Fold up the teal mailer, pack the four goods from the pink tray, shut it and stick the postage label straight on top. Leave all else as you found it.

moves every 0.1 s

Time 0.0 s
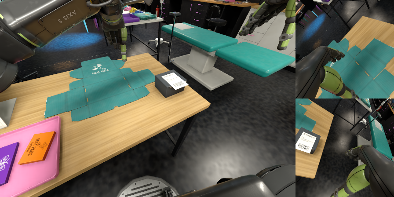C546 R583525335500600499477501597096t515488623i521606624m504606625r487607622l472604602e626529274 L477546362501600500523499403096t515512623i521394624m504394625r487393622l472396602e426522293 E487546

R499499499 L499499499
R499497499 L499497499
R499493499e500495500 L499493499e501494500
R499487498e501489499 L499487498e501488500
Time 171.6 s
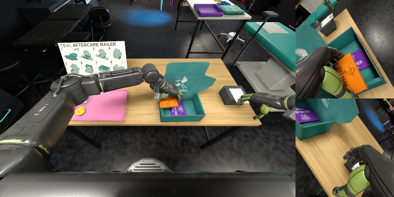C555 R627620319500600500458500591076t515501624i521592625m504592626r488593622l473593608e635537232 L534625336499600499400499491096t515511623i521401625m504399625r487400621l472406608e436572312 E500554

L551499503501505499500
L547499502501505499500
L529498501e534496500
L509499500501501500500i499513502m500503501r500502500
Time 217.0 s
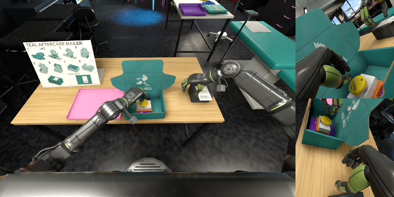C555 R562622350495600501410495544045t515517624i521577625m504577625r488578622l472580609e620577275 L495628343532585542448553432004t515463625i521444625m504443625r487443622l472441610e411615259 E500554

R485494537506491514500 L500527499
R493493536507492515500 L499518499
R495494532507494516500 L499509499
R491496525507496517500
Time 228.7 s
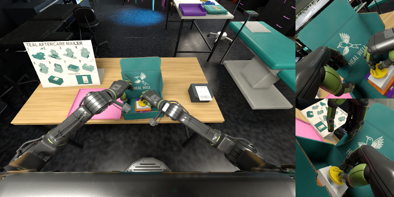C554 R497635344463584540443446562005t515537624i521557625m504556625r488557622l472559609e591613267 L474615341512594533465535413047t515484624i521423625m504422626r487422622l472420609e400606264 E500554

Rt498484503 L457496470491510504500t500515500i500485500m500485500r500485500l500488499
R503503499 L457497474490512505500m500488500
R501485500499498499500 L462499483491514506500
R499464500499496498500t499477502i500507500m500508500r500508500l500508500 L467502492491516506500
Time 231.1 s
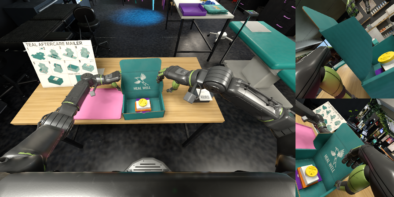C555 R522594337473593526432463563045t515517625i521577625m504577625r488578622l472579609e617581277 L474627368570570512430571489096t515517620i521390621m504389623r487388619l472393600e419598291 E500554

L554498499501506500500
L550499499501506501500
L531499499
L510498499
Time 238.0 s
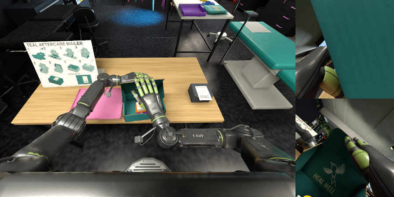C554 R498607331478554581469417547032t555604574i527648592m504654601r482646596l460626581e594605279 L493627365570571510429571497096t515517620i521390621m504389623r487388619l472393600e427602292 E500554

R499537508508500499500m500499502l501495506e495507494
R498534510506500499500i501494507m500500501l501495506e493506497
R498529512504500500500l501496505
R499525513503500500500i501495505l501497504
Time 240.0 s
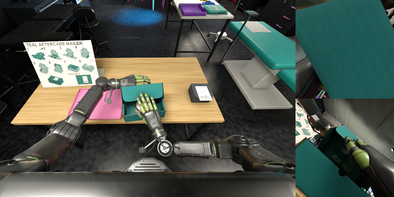C555 R499634327475550583467415542030t555604574i526642598m504655600r482646596l460623586e593611271 L493628362568568527427568511096t516517620i521390621m504389623r487388619l472393600e422607284 E500554

R500502498498500500500i501500500m501497503l500501498 L499495496502497506500
R500503496m501496504r500500501e500499502 L498489492504495511500t500500501
R500503494497500499500i500501499 L497484490505494514500
R500503494r500498502l500501499 L498484489505494514500
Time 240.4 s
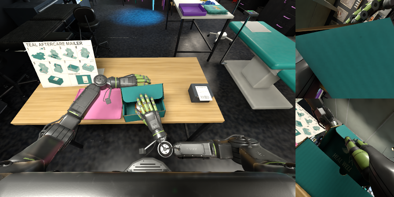C555 R499635326475552582468416543030t555604574i527642598m505655600r482646597l460622587e593610271 L492624360556576534418556510096t515518620i521390621m504389623r487388619l472393600e415605281 E500554

R500504494497500499500i500501499r501498502 L499484489505494514500
R500505495497500499500m500496504r501498502l499502498 L499485489504495515500
R501504495497500500500m500496504r501500500l499502498 L500486490501495515500
R501504495497500500500m500496505 L501489490498494514500
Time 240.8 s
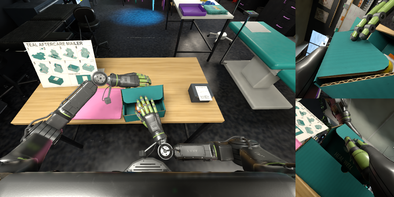C555 R499637324476554581467417546029t555604574i527643597m505652602r483643600l460623585e593611270 L490619356535584541407536505096t515517620i521390621m504389623r487388619l472393600e407599282 E500554

R501504495497500499500 L501491490494494514500
R500504495497500499500r499501498l500499500 L501493490492495513500
R500503494497500500500m500498503l500499501 L502494491490495512500
R500504494497500500500r499501497 L502495491489496511500
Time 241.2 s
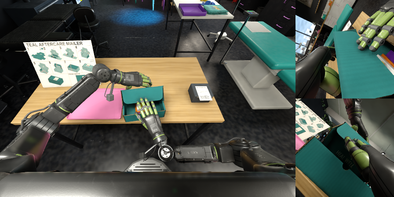C555 R500639321476557579467419548029t555604574i527643597m505653603r483643600l460623584e594611268 L490616352514593533402517494096t515517620i520390621m504389623r487388619l472393600e407593288 E500554

R501507492496500499500r499502496 L502498492486497508500
R502510490494500499500m500499502r499503495 L502502491483499505500
R501512488493500499500m500499501r499504493 L502504491481500503500
R501512489494500499500r499504492 L501504492482500502500i503500500
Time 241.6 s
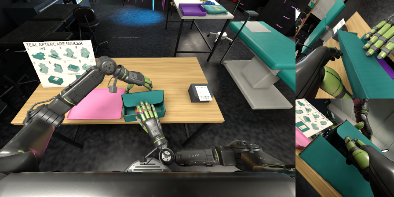C555 R500643317477562575466423554030t555604574i527643597m504654602r482644599l460623585e594612266 L490617348505599510401506489096t515517620i519389621m504389623r487388619l472393600e412590294 E500554

R501507493496500500500m500499501r499504493 L501503494489500501500
Rm500498502r500500499
Rr501498503 Li503500501
R499499500499500499500m499497503
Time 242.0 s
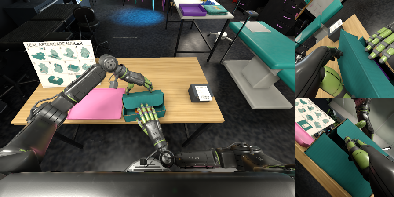C555 R500645315476564573466424556030t555604574i527643597m505654601r482646595l460623585e594613264 L490618347504600501401504487096t515517620i520389621m504389623r487388619l472393600e414589295 E500554

Li503500501
Rm500497503 Li503501500
R500500499498500500500m500497503 Li503501500
R502502493493500499500m500497503e504497502 L501502496
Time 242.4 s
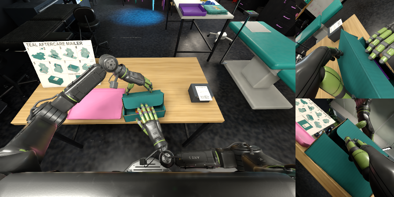C555 R500645315477565573466425556030t555604574i527643597m504653602r483645597l460623585e594613265 L490618347504600501401504487096t515517620i521389621m504389623r487388619l472392600e413589296 E500554

R503504486488499498500m500497504 L501505493500500500500i503501500
R503505483486499498500m500496504 L500506492
R503505484486499498500m500497504 L500506492500499501500
R502503489490499499500 L501507493
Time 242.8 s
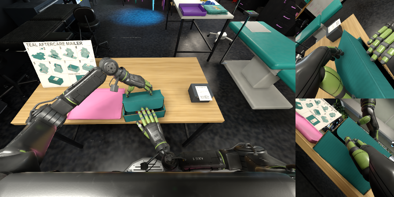C555 R502648308478577560463437568029t555604574i527643597m505652603r483645597l460623585e597611264 L490620344504600500401504486096t515517620i523389621m504389623r487388619l472392600e412591294 E500554

R501501494494500499500 L501509494500500500500i500501500
R500500497496500499500m499499501 L501509494
R500499498497500500500m498499500 L500509494
R500499499m498500499 L500507495
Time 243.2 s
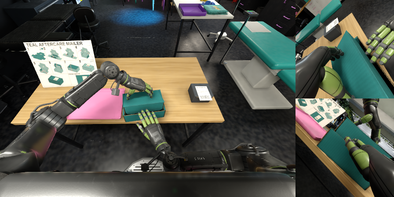C555 R502649306478581555462441572027t555604574i527643597m505648608r483645597l460623585e598611263 L491623342503600500401503486096t514518620i522390621m504389623r487388619l472392600e412592292 E500554

Rm498502497 Li500500501
Rm498504496 Lt503499500i499500501
Rm498506495
R503497500500500500500m498507494 Li499500500
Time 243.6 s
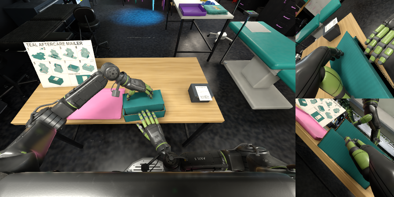C555 R502649306478581554462442572027t555604574i527643597m505647608r483645597l460623585e598611263 L491624341503600500401503487096t513518620i522389622m504389623r487388619l472392600e412593292 E500554

R521495494498496501500m498506494 Lt504499501
R541492490496491501500m498505494e549463495
R553492492495490500500m498504495e556450493 Lt504499501
R554492497494491500500m501500500e550446489 L500500499t504499501
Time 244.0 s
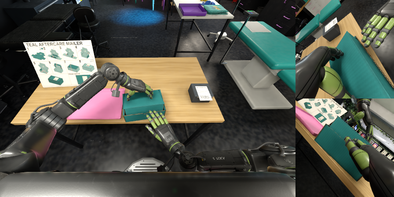C555 R517647302473584548455445571031t555604574i527643597m503655600r483645597l460623585e614598261 L491625341503600500401503487096t514518620i521389622m504389623r487388619l472392600e412593292 E500554

R552492504495493499500e542446486 L499504498
R550491511496495497500m501498502e533449485 L499508496t505498501
R547490521495497496500e525454488 L499511495
R542490529494498496500e517462493 L500511495t504498500
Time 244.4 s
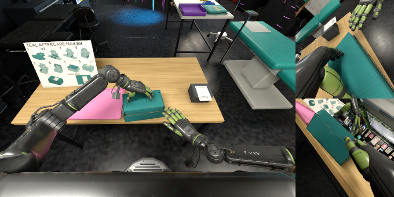C555 R538643307472588539448452571030t555604574i527643597m504654602r483645597l460623585e629576255 L491628340503600500401503487096t516518621i521389622m504389623r487388619l472392600e411594291 E500554

R533489538494501496500e509473502 L500511497500500500500t503498500
R524488544494504496500e502482512 L500509498500500501500t502498500
R517487549494505495500e498485522 L500509498500500502500
R513487546494504496500e495486526 L500508498
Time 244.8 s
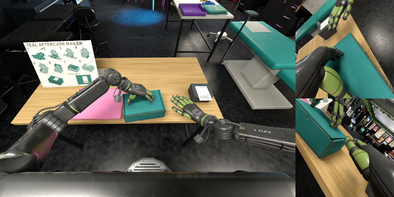C555 R550639326479593532448462577030t555604574i527643597m504654601r483645597l460623585e631567259 L491632339501600500401501487096t518516620i521389622m504389623r487388619l472392600e412595290 E500554

R507491528496503498500 L500505498500499501500t499500500
R502496509499501499500 L499502498t497501500
L499502498500500501500
Lt498501500
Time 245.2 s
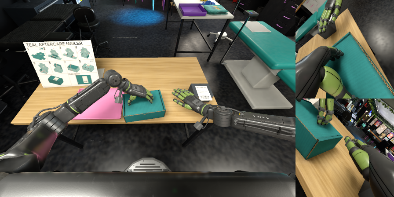C555 R553637333481594529449466579030t555604574i527643597m504654601r483645597l460623585e630564263 L491633339501600501401501486096t516517620i521389622m504389622r487388619l472391599e412596289 E500554

Lm500499501
hold
hold
R499500500 Lm500498500
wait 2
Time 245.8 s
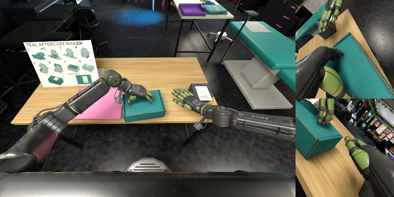C555 R552637333481594529449466579030t555604574i527643597m504654601r483645597l460623585e630564264 L491633339501600501401502486096t515517620i521389622m504389623r487388619l472391599e412596289 E500554

R499499499
Lm500498500
L498498499
L498490499m500497500
L490484497500496501500t500489504i500512504m500512503r500512503l500513507
L474482494500490500500i500513504m500514503
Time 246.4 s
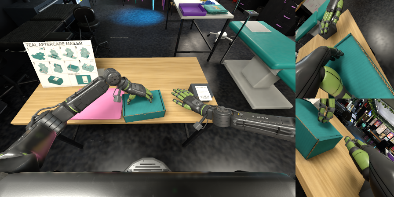C555 R552638333481594529449466579030t555604574i527643597m504654601r483645597l460623585e630564263 L489629338500600500401500484096t515515621i521392623m504390624r487391620l472395602e410594289 E500554

L462485490500486500500t500491503m500512501r500510502l500510505
L457488489500485500500t500495501i500511500m500512500r500512500l500512503
L456489489499484500500t500496500i500511500m500512500r500511500l500513501
L457490490499484500500t500496500i500510500m500512500r500511500l500510500
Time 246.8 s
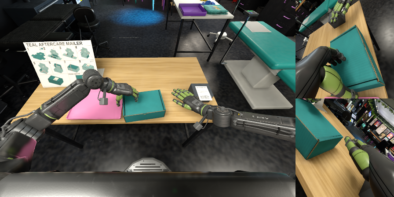C555 R552637333481594529449466579030t555604574i527643597m504654601r483645597l460623585e630564264 L472624335500600500407500463080t515504624i521410625m504409625r487408622l473416611e395591279 E500554

L457490490500484500500t500488500i500512500m500512500r500512500l500506498e467481470
L457490490500483500500t500487500i500511500m500512500r500512500
L457490489500483500500t500488500i500511500m500511500r500511500l500503500
L457490489499484500500t500489500i500505500m500505500r500505500
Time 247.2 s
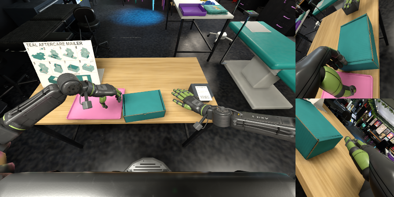C555 R552638333481594529449466579030t555604574i527643597m504654601r483645597l460623585e630564264 L454620331500600501419500441052t515491624i521423626m504424625r487423622l473423609e382582264 E500554

L467492492499488500500t500494500i500501500m501500500r500503500
L484496496500494500500t501483498i500510498m500505499
Lt500496500i500501500m500501500
Lt500495500i500502500m500502500r500501500
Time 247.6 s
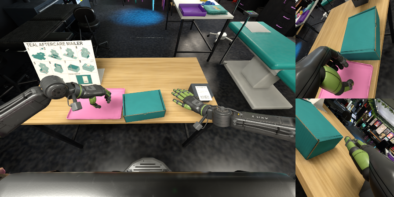C554 R552637333481594529449466579030t555604574i527643597m504654601r483645597l460623585e630564264 L445618329500600500427500432034t516478624i521430625m504428625r487425622l473424609e377576258 E500554

L501499499t499503501i500496501m500499501
Rt504498501m500500501 Li500498500
Rt523480509i498497503m500497503r500499501l501500500 Lm500499500
Rt530447525i496492506m500492504r501496504l502500500
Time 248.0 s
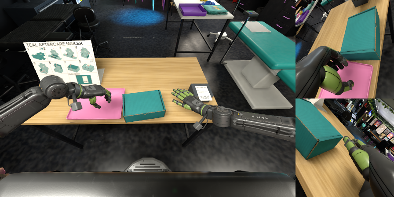C555 R552638333481594529449466579034t563599577i526642598m504653603r483645597l460623585e630564264 L445618329500600500427500432038t515480625i521427625m504427626r487426622l473424609e376576258 E500554

Rt508416537i495489508m500480507r503494504l505501500
Rt465400531i496493505m500482503r504489505l507501499
Rt434417511i498495504m500491500r503493503l507501499
Rt448447494i499497502m500497499
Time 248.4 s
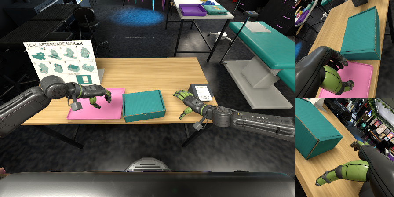C555 R552638333481594529449466579096t559502618i521632605m504632609r486635603l466624584e630564264 L445618329500600500426500432038t515480625i521427625m504426625r487426622l473424609e377576258 E500554

Rt472479492i500498501m500498500r501497501l502501499
Rt490489491m500498500
hold
B498497502
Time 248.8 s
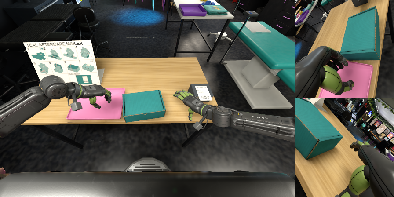C555 R552638333481594529449466579096t516466609i521630607m504630608r487631604l469625583e630564264 L445618329500600500426500432038t515480625i521427625m504426625r487426622l473424609e377576258 E500554

Rt499499498 B493487509
B487473519
B481461528
B477452534
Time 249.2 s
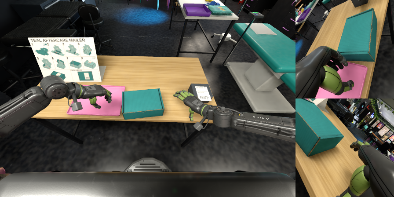C555 R554637332482594529449466579096t515464606i521630607m504630608r488631604l469625583e633564262 L447618328501600500427500432038t515480625i521427625m504426625r487426622l473424609e379576257 E500554

B475448536
B476450535
B479456531
B484466525
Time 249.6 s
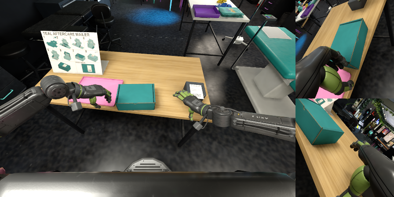C554 R552638334481594529449465579096t515464606i521630607m504630608r488631604l469625583e629565265 L445618329500600501426500432038t515480625i521427625m504426625r487426622l473424609e375576259 E500554

B490479515
hold
hold
hold
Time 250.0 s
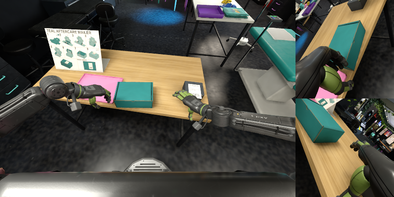C554 R551638333481594529449465579096t515464606i521630607m504630608r488631604l469625583e628565265 L444618329500600501427500432038t515480625i521427625m504426625r487426622l473424609e375576258 E500554

hold
hold
hold
hold
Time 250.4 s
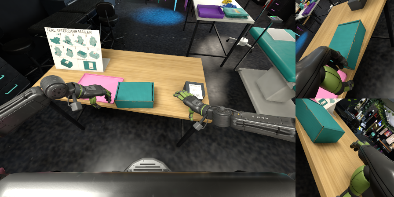C555 R552638333481594529449466579096t515464606i521630607m504630608r488631604l469625583e630564264 L445618329500600500426500432038t515480625i521427625m504426625r487426622l473424609e376576258 E500554

hold
hold
hold
R500499499 E497500
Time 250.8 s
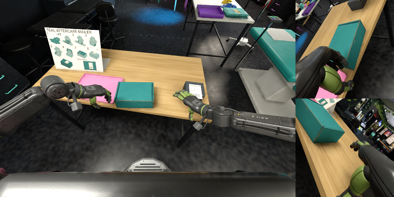C555 R552638333481594529449466579096t515464606i521630607m504630608r488631604l469625583e630564264 L445618329500600500426500432038t515480625i521427625m504426625r487426622l473424609e377576258 E500554

E481500
E462500
E452500
E462500
